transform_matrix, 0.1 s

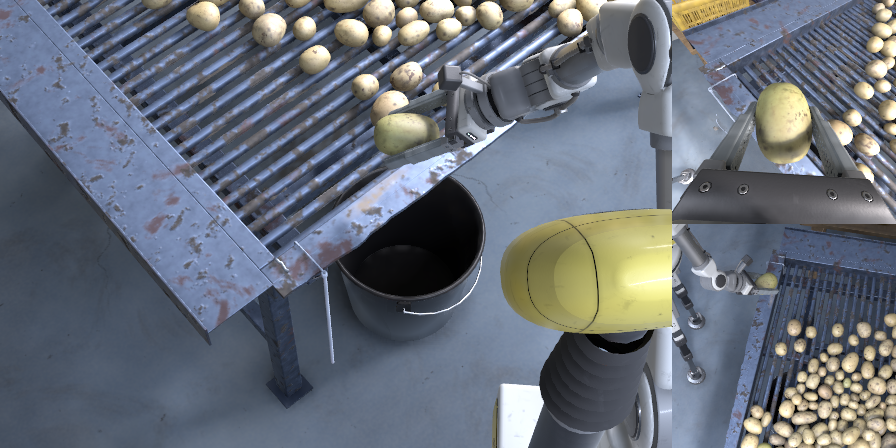R 448 310 899, 3 76 -65, 100 -1 4, 62. Camera -406 273 2154, 49 7 -87, 9 -100 -3
matrix: -0.024 0.999 0.031 0.448 0.649 -0.008 0.761 0.310 0.761 0.038 -0.648 0.899; gripper: 0.062

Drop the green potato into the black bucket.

matrix: 0.025 0.996 0.081 0.432 0.647 -0.078 0.759 0.253 0.762 0.033 -0.646 0.890; gripper: 0.053
